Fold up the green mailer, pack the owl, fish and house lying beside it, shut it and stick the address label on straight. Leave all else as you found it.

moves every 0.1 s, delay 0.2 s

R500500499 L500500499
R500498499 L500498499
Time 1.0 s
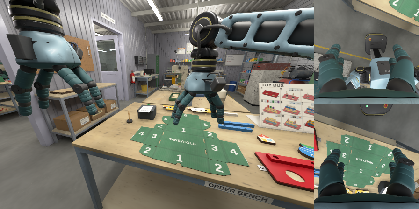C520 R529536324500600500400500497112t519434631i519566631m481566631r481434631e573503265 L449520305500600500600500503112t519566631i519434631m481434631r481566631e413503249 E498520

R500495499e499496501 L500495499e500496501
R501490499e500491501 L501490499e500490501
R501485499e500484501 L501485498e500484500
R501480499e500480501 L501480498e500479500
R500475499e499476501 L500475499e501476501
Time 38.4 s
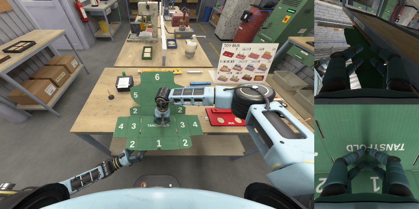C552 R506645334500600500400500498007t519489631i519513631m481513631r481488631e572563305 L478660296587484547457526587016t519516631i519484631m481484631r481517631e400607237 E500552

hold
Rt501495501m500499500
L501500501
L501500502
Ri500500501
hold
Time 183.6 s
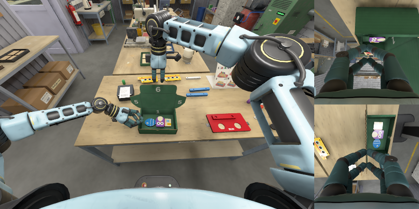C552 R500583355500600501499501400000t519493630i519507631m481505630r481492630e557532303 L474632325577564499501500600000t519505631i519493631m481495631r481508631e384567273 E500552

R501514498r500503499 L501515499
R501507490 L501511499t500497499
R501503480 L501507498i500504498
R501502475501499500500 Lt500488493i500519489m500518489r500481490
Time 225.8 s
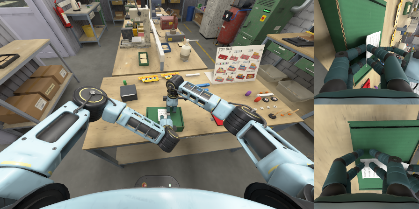C552 R520640351500600501500501400011t518487631i519514631m481514631r481487630e574583296 L510638330500564577500423564000t519505630i519494629m481495630r481506630e444567304 E500552

Rt500499501r500498502
hold
Lt500492496i500510495m500511494r500486493
Rt500498501m500500501r500497502 Lt500497499i500503499m500504498r500495498
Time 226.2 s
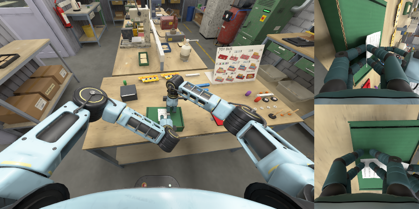C552 R520640351500600501500501400011t518487631i519514631m481514631r481488630e574583296 L510638330500564576500424564000t519505630i519494629m481495630r481506630e444567304 E500552

Lt500501500i500499500m500499500r500501500
Rr500496502 Lt500503500i500497500m500497500r500503500
Rt500498501 Lt500505500i500495500m500495500r500505500
Rm500501500 Lt500513500i500487500m500486500r500512500
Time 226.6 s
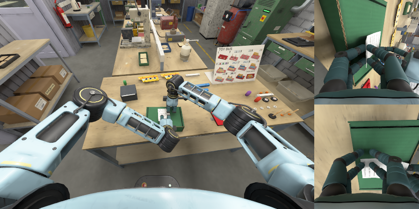C552 R520640351500600501500501400011t518487631i519514631m481513631r481487631e574583297 L510638330500564576500424564000t519507631i519492630m481494630r481507630e444567304 E500552

Rt500498500r500496501 Li500489501m500485500
Rr500496502 Li500493501m500486500
Rr500495502 Lm500490500r500503501
Rt500497501 Lm500492500
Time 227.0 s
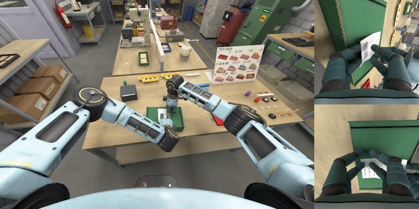C552 R520640351500600501500501400011t519487631i519514631m481514631r481488631e574583296 L510638330500564577500423564021t519518631i519482630m481482631r481518630e444567304 E500552

Rr500494502
L500499497
L500498497m500493501
Rr500493502 L500497497m500494501
Rr500493503 L500497497
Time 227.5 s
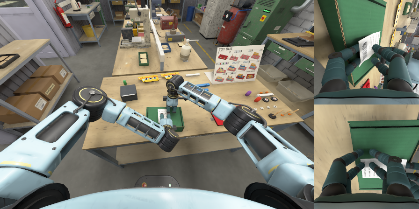C552 R520640351500600501500501400011t519486631i519514631m481514631r481487630e574583296 L510637330500564577499423564023t519520631i519481631m481479630r481519631e444567304 E500552

L499497498m500496501
Rr500493503 L499498499m500498501
Rt500498501 L499498496m500502501
L499499491m500505500
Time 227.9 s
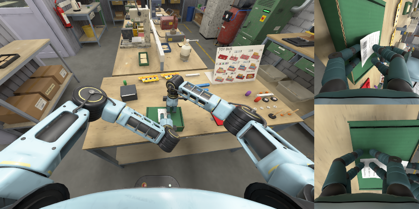C552 R520640351500600501500501400012t519486631i519514631m481514631r481487631e574583297 L510636329500564576500424564023t519520631i519481631m481474631r481519631e444566304 E500552

Rr500493503 L499498486m500505500
L499497482m500504500
L499493481e507492501
L500489482e511484502
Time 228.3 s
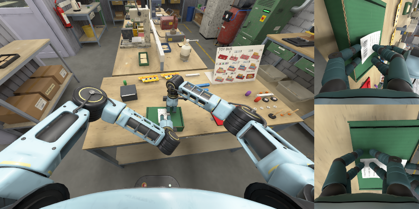C552 R520640351500600501500501400012t519486631i519514631m481514631r481487631e574583297 L510636325500564576500424564023t519520631i519481631m481479631r481519631e444567304 E500552

Rr500492503 L499485487
L500485491
Rt500499501 L499490495
L499495498
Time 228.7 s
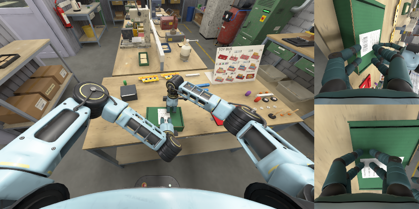C552 R520640351500600501500501400012t519486631i519514631m481514631r481487631e574583297 L510632320501564577500423564023t519520631i519481631m481480631r481519631e447563305 E500552

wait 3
Rr500491503
hold
L499500501
hold
hold
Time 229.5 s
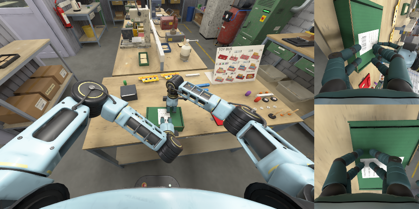C552 R520640351500600501500501400012t519486631i519514631m481514631r481487631e574583297 L510630320500564576500424564023t519520631i519481631m481480631r481519631e447562305 E500552

hold
Rr500490503 L491498512491500501500
L483496525482500501500
Rt500499500 L476494541474500501500
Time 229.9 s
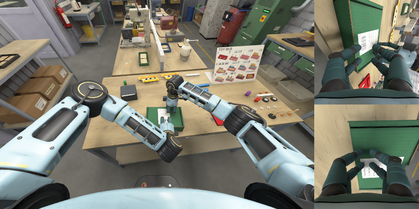C552 R520640351500600501500501400012t519486631i519514631m481514631r481487631e574583297 L510630321500566575500425566023t519520631i519481631m481480631r481519631e445561305 E500552

L475495551473500499500
L480501559478500499500
L488508562486500499500e490498499
L494515555
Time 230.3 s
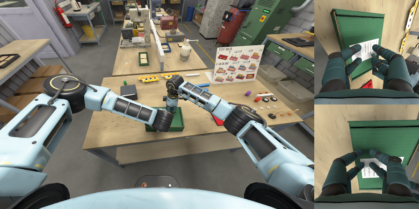C552 R520640351500600501500501400012t519486631i519514631m481514631r481487631e575583297 L502630336499586552500448586023t519520631i519481631m481480631r481519631e431556305 E500552

L498518545
Rr500489503 L499518527
Rt500500501 L499516512
L499512496
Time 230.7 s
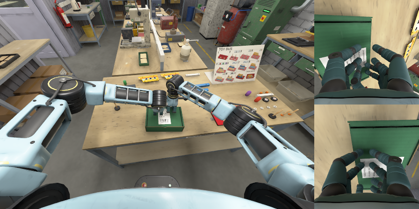C552 R520640351500600501500501400012t519486631i519514631m481514631r481487631e574583296 L500635353500589546500454589023t519520631i519481631m481480631r481519631e433558305 E500552

L500508486
L500504478
Rt500499500 L500503474
Rr500490503 L499502472m500497500
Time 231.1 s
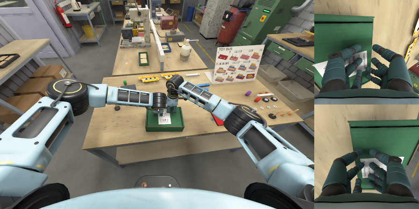C552 R520639351500600501500501400011t519486631i519514631m481514631r481486631e575583297 L501638351500588547500453588023t519520631i519481631m481482631r481519631e433560305 E500552

L499501471i500499501
L499501471499500500500m500496501
L500500471
L499499473
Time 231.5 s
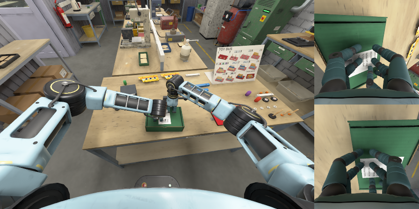C552 R520640351500600501500501400012t519486631i519514631m481514631r481486631e574583297 L501638340500588547500453588023t519520631i519481631m481481631r481519631e430560305 E500552

R500504499t499500500 L499497475e498497500
R500499499r500491503 L499492480m500498500e500492501
R500493499 L500487485m500500499e500490501
R500488499 L500485491m500501500e497493500
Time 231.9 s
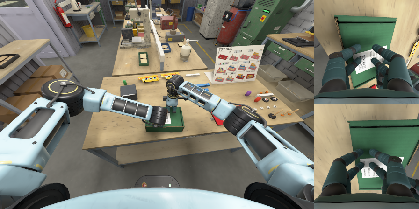C552 R520639351500600501500501400012t518486631i519514631m481514631r481485631e575583297 L500637331500588547500453588024t519520631i519480632m481479632r481519631e430559305 E500552

R500486499r500499500 L500487495e498495500
R500490498t501500500r500506498 L500492496m500501500
Rr500508498
Rr500506498
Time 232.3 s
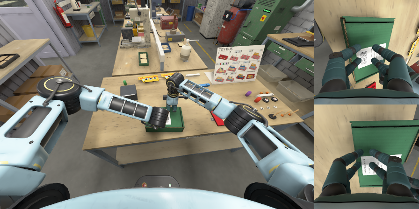C552 R520636350500600500500500400012t518486631i519514631m481514631r481480633e575582296 L500633328500588547500453588024t519520631i519480632m481480631r481519631e429557304 E500552

hold
hold
hold
hold
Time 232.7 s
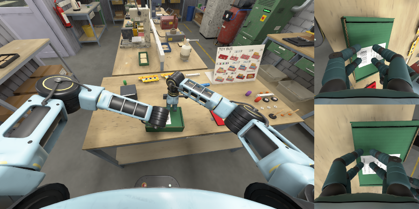C552 R520635350500600500500500400012t519486631i519514631m481514631r481486631e575582296 L501632328500588547500453588024t519520631i519480632m481480631r481519631e429557304 E500552

hold
L500499498
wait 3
R506489495t500488500i500512500m500512500r500488500 L492489499499500500500t500512501i500488500m500488500r500513500
R514479491501500500500t500476500i500524500m500524500r500476500 L483478498497500500500t500524501i500476500m500476500r500525500
R523469486503500500500t500468500i500533500m500533500r500468500 L471468498495500500500t500526500i500473499m500473500r500527499
R529466482503500500500 L463466498493500500500
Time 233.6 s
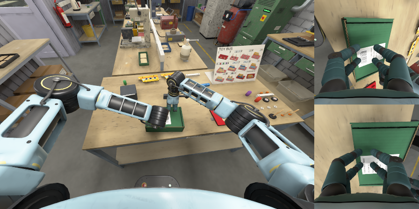C552 R522634350500600500500500400023t519480631i519519631m481519631r481481631e576581296 L499631328500589546500454589035t519526631i519475632m481475631r481525632e428556304 E500552

R536469478504500500500m500515499r500485499 L454470498491500500500r500510499
R541475476504500500500 L447477498489500500500e449484477
R545482474504500499500 L443484498488500501500i500498500e449487473
R548485472504500499500 L441488498488500501500
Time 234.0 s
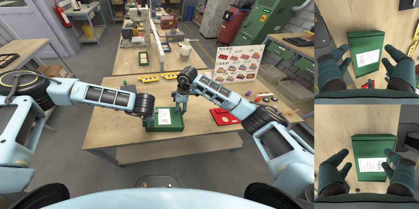C552 R534622343499600506500506400080t519452631i519548631m481548631r481453631e592578291 L484619327501593537500463593080t519548631i519452631m481452631r481547631e410549298 E500552

R549487471505500499500 L441489498488500501500
R550488471505500500500 L444490498489500501500
R548489472504500500500 L455492497491499500500
R545489474504500500500 L467495498493499501500
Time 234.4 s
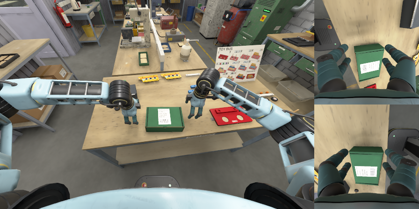C552 R551617334500599513500513401081t519452631i519548631m481548631r481452631e608575278 L464615327501597524501476597081t519548631i519451631m481452631r481548631e394546287 E500552

R536492480503500499500 L481497499
R526494486502500499500 L492499500498500501500
R514497492
hold
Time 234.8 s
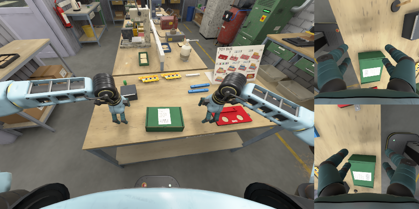C552 R564614327500598517500517402081t519452631i519549631m481548631r481452631e619568265 L455614327500598518500482598081t519548631i519451631m481452631r481548631e388546282 E500552

L499500499
hold
hold
hold
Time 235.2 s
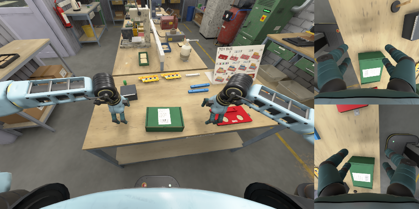C552 R565614326500599517500517401081t519452631i519549631m481548631r481452631e620567263 L455614327500599517500483598081t519548631i519451631m481452631r481548631e389547282 E500552

hold
hold
hold
hold
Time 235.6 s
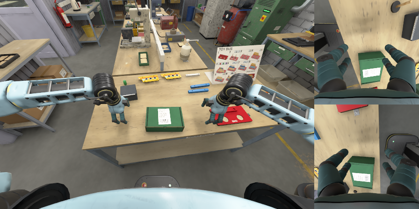C552 R565614326500599517500517401081t519452631i519549631m481548631r481452631e620567264 L455614327500598517500483598081t519548631i519451631m481452631r481548631e388546282 E500552

hold
hold
hold
hold
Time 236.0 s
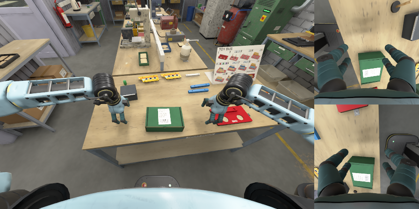C552 R565614326500599517500517401081t519452631i519549631m481548631r481452631e620567264 L455614327500598517500483598081t519548631i519451631m481452631r481548631e388547282 E500552

done
